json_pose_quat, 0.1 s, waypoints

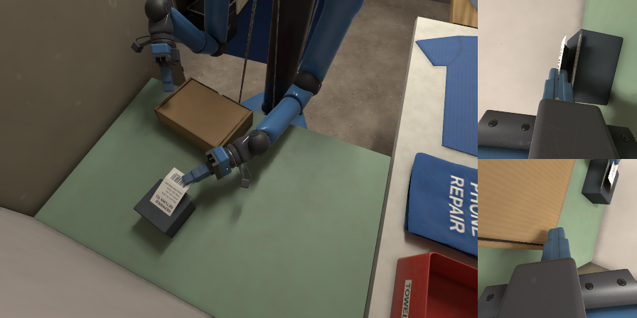R 502 -195 142, 64 38 -67, 58 33 75, 0. L 736 15 102, 83 -56 -3, -3 2 -100, 0. Base. Camera 897 267 702, -41 -23 -88, -44 90 -2
{"right": {"position": [0.502, -0.195, 0.142], "rotation": [0.201, 0.457, 0.791, 0.355], "gripper": 0.000}, "left": {"position": [0.736, 0.015, 0.102], "rotation": [0.326, -0.339, 0.634, -0.613], "gripper": 0.000}, "base": [0.000, 0.000, 0.000]}

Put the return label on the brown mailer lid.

{"right": {"rotation": [0.203, 0.461, 0.789, 0.352], "gripper": 0.001}, "left": {"position": [0.734, 0.015, 0.104]}, "base": [-0.001, 0.000, 0.000]}
